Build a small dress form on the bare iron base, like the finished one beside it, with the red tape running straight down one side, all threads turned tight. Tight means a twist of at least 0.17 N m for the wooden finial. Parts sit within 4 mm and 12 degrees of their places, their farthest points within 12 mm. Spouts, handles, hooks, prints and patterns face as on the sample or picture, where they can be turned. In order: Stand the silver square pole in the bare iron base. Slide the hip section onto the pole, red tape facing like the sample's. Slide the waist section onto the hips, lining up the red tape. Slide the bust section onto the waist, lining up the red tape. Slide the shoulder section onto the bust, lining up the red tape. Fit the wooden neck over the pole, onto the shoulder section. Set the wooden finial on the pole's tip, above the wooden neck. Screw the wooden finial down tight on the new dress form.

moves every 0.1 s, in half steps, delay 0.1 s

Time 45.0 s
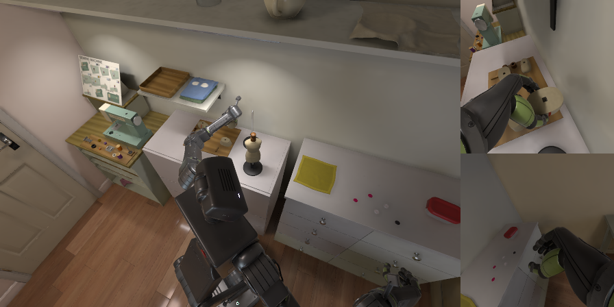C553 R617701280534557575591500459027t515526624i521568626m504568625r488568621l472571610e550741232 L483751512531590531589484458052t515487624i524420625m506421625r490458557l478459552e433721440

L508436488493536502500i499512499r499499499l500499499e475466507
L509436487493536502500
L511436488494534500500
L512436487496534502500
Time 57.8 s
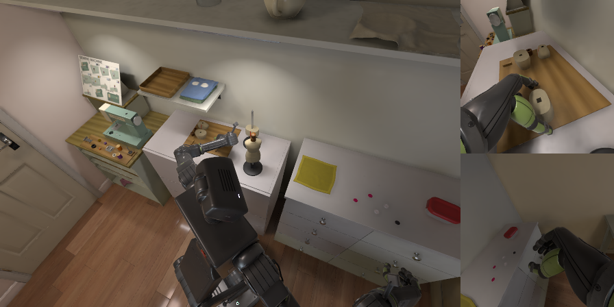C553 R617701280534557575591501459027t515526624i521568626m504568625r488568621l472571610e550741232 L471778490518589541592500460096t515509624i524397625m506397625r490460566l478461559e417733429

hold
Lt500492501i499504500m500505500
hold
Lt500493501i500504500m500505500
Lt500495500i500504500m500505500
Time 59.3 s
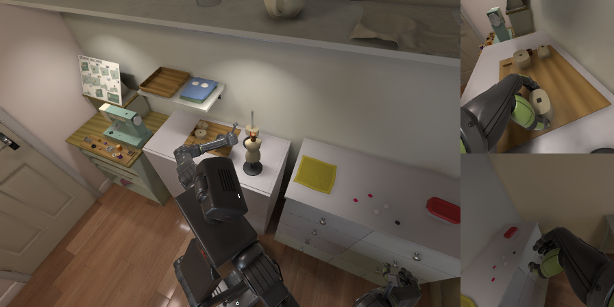C553 R617701280534557575591501459027t515526624i521568626m504568625r488568621l472571610e550741232 L471778490518589541592500460072t515498625i524413626m506409625r490460566l478461559e417733429

Lt501482500i500506500m500509499r500500497l501500497
Lt501477499i499511500m500511499
Lt501479499r500500497l501500497
L500488500t501479498i499512499m500512498r500500497
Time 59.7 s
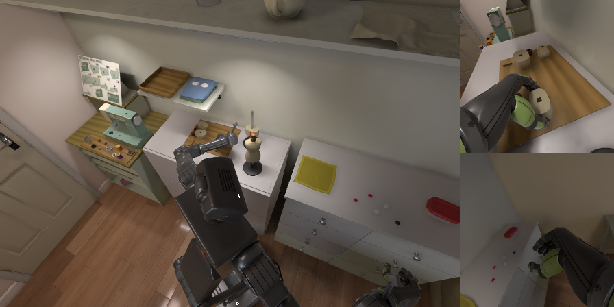C553 R617701280534557575591501459027t515526624i521568626m504568625r488568621l472571610e550741232 L471778490518589541592500460067t515494625i524413626m506411625r490460563l479461557e417733429

L499476499501502499500l500500498
L497470500501506499500r500500497l500500498
L497474500500514497500t501478498m500511499l500500498
L496482502498522496500r500499497l500499498
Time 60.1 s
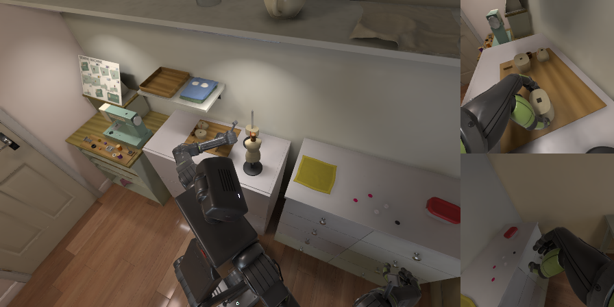C553 R617701280534557575591501459027t515526624i521568626m504568625r488568621l472571610e550741232 L471773491520589541590499457067t515495624i524414625m506412625r490460560l479461554e415731429

L493488502497530494500
L492494500497534494500
L492498500495536493500r500499499l500499499e450434501
L493500502495536493500
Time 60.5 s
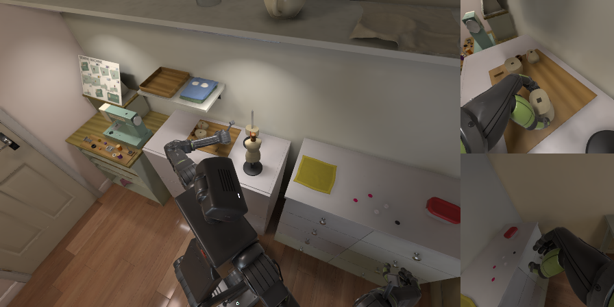C553 R617701280534557575591500459027t515526624i521568626m504568625r488568621l472571610e550741232 L470772491532589533578495438067t515494624i524414625m506412625r490459558l478460552e406723429

L496500502495536493500
L497500500495538493500r500499499l500499499
L499498501494538495500
L497498503494538497500
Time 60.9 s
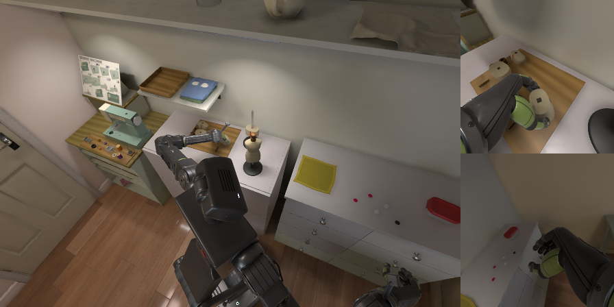C553 R617701280534557575591501459027t515526624i521568626m504568625r488568621l472571610e550741232 L470772490544588520558489419067t515494624i524414625m506412625r490458557l478458551e398710428

L497498503494536497500t500478498r499499499
L499498504496536499500
L502498504497538500500
L504498504499538501500
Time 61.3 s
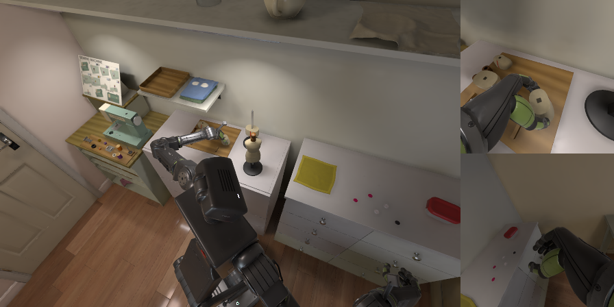C553 R617701280534557575591500459027t515526624i521568626m504568625r488568621l472571610e550741232 L470772491548588504533486407067t515494624i524414625m506412625r490457556l478458551e393710424

L504498501500538503500
L504498501501538501500
L501500501504538501500
L499502501504538501500
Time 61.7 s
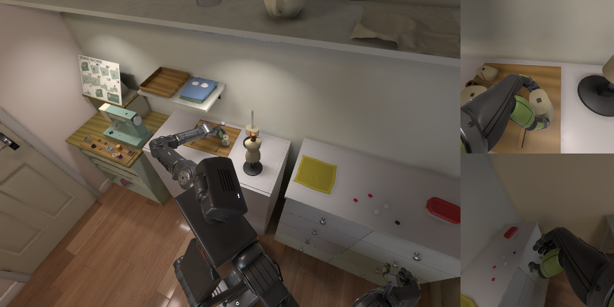C553 R617701280534557575591500459027t515526624i521568626m504568625r488568621l472571610e550741232 L471772491546588491506486401067t515494624i524414625m506412625r490457556l478458551e392708424

L500502500506538500500e501500501
L500502500507538498500
L500502500507538498500
L499504499507538498500
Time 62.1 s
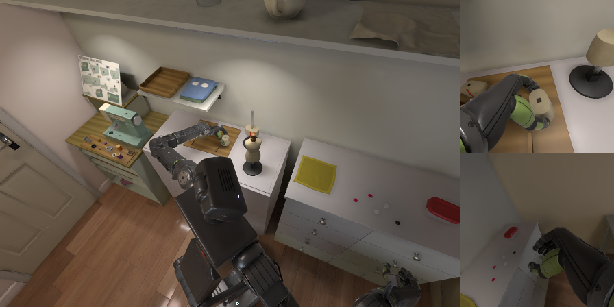C553 R617701280534557575591500459027t515526624i521568626m504568625r488568621l472571610e550741232 L471772491542589482478491403067t515494624i524414625m506412625r490457556l478458551e392708424

L500502500506538497500t502478499
L499504499506538497500
L500502500506538497500
L500504500504536496500
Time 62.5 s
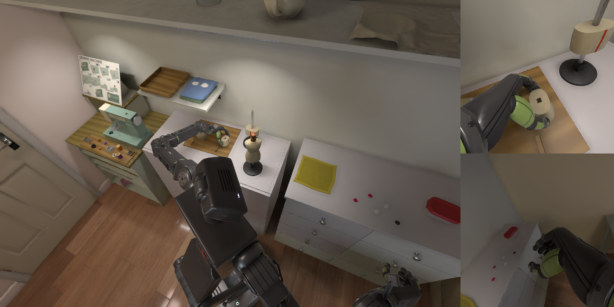C553 R617701280534557575591500459027t515526624i521568626m504568625r488568621l472571610e550741232 L470774491538589475452496412067t515495625i524414625m506412625r490457556l478458551e394709425

L500502500504536496500
L501502499506530497500
L501500499504524496500
L500498497501514499500
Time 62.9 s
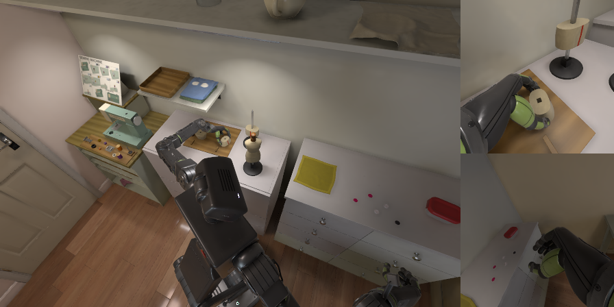C553 R617701280534557575591500459027t515526624i521568626m504568625r488568621l472571610e550741232 L470775491534589470433500426067t515495625i524414625m506412625r490457556l478458551e398715426

hold
hold
hold
L499500499
L499504499
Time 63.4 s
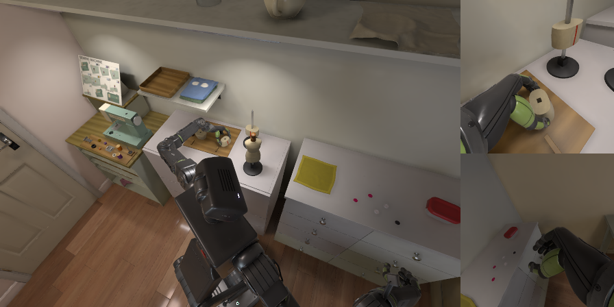C553 R617701280534557575591500459027t515526624i521568626m504568625r488568621l472571610e550741232 L470775491533589468430500429067t515495625i524414625m506412625r490457556l478458551e399717427

L500508500
L500508500
L500508497
L500508497
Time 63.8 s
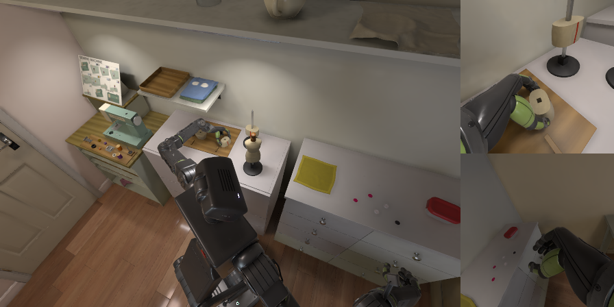C553 R617701280534557575591500459027t515526624i521568626m504568625r488568621l472571610e550741232 L470776491533589469430500429067t515495625i524414625m506412625r490457556l478458551e400718427

L500508500
L500508500
L499496499
hold
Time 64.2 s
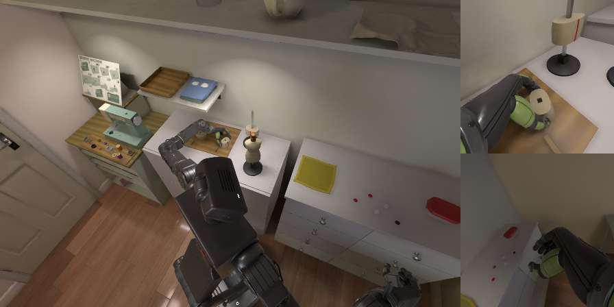C553 R617701280534557575591500459027t515526624i521568626m504568625r488568621l472571610e550741232 L470778491533589469430501428067t516495625i524414625m507412625r490457556l478458551e400719427

hold
hold
hold
hold
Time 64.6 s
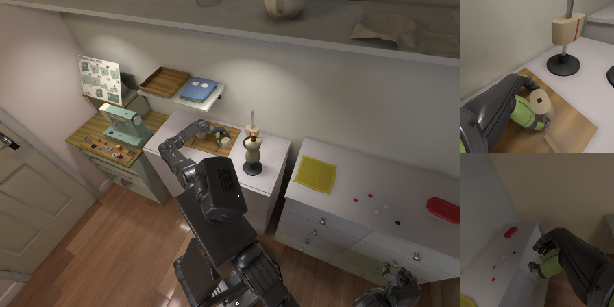C553 R617701280534557575591500459027t515526624i521568626m504568625r488568621l472571610e550741232 L470777491533589469430500428067t516495625i524414625m507412625r490457556l478458551e400719427

L499498499499500499500t500485499i499507500m500507499
L499498499497500497500t500497500i500502500m500502500
L500498500497500494500t500502500i500498500m500499500
L500496500497500494500t500503500i500496500m500496500
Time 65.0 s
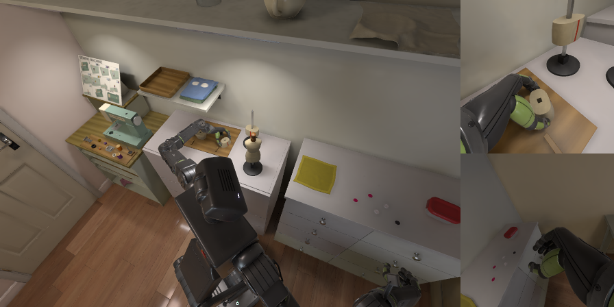C553 R617701280534557575591500459027t515526624i521568626m504568625r488568621l472571610e550741232 L470777491533589468430500428068t515496624i524414625m507412625r490457556l478458551e400719427

L494486503t500506500i500491500m500493500r500500501l500500501
L490472507501500501500t500508500i500490500m500491500r500500503l501502503
L488462510503498506500t500505500m500494500r500501504l501502506
L485458511503494506500r500502507l500501503
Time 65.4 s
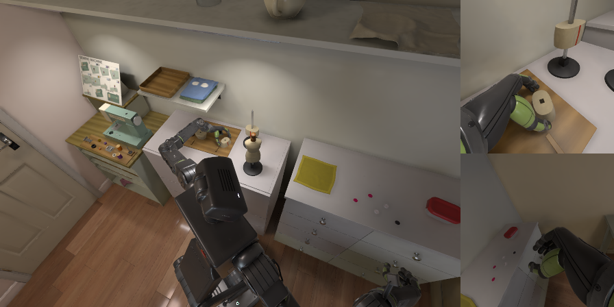C553 R617701280534557575591500459027t515526624i521568626m504568625r488568621l472571610e550741232 L469774493535588467430501428086t515504624i524404625m507403625r490458558l478459553e400717427

L485464505503486503500r500500504l501502503
L487472499503478503500r500499503l501502503
L491482492500472503500r500500502l501501503
L492488488500466503500
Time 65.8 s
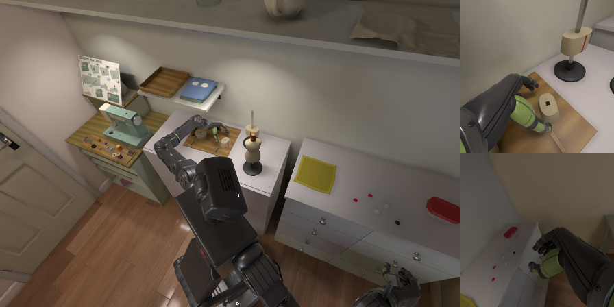C553 R617701280534557575591500459027t515526624i521568626m504568625r488568621l472571610e550741232 L466768494535589472438500422087t515504624i524402625m507402625r490458563l479461557e395713425

L492492485500464503500
L493492480499462501500r500501501l500500501
L496494480499462501500e477518468
L496496483499462501500r500501501e486540465
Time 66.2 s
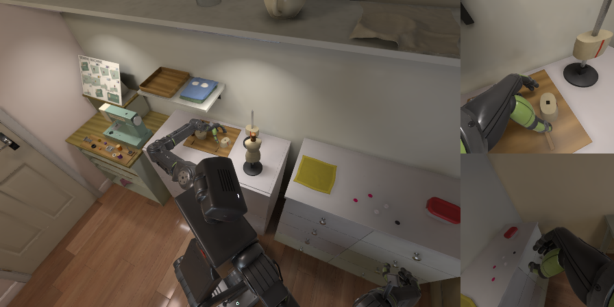C553 R617701280534557575591500459027t515526624i521568626m504568625r488568621l472571610e550741232 L465766491540590482460499408087t515504624i524402625m507402625r490459565l479461559e389712419

L497496486501462501500r500500501e492538471
L498498487500462503500
L501498490500462503500
L503498494502462504500
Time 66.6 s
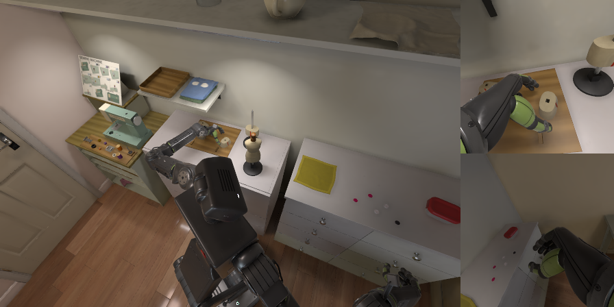C553 R617701280534557575591500459027t515526624i521568626m504568625r488568621l472571610e550741232 L464765488543590493487499401087t515504624i524402625m507402625r490460566l478461560e386718413

L504500496503462503500
L506500497506462503500
L505502494506462503500
L507500493506462503500
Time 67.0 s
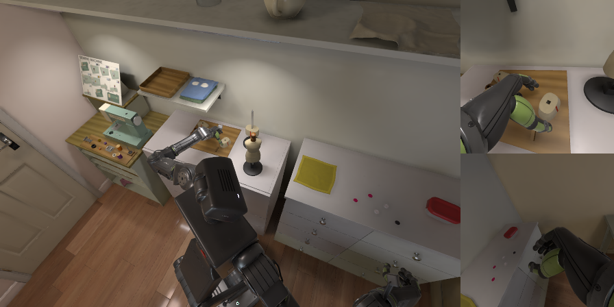C553 R617701280534557575591500459027t515526624i521568626m504568625r488568621l472571610e550741232 L465766488541591507515501401087t515504624i524402625m507402625r490460566l478461560e388723412

L507502493507464501500e519516512
L508502491508464500500e522518512
L507502490508464500500e526520513
L508502491510464501500e532522516
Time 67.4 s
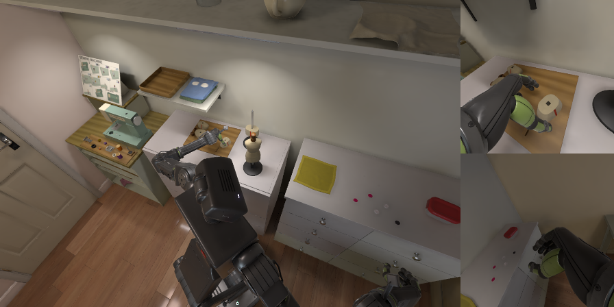C553 R617701280534557575591500459027t515526624i521568626m504568625r488568621l472571610e550741232 L466766487536590522541506409087t515504624i524402625m507402625r490460566l478461560e392728414

L508506491509466502500e536524517
L507506493507468501500e539524517
L505504494507472501500
L506502497506478503500
